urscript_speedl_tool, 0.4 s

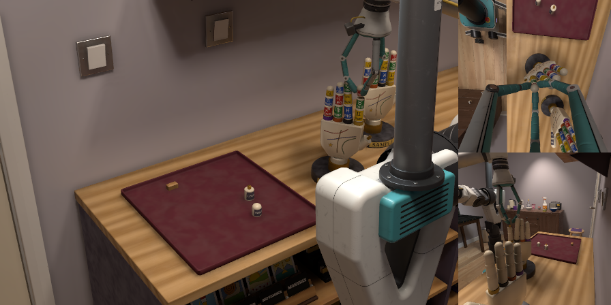R 317 616 1391, -5 100 4, -15 -5 99, 12, tips 0 -13 198, 13 4 199, -8 6 196. Base. Camera 873, 0 49 87, 100 1 0

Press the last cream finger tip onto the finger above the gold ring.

speedl(in_tool([0.001, 0.000, -0.003, 0.00, 0.00, 0.00]), a=5)
rq_move(243)
set_thumb([0.000, 0.000, 0.000])
set_index([0.000, 0.000, 0.000])
set_middle([0.000, 0.000, 0.000])
set_base([0.000, 0.000, 0.000])
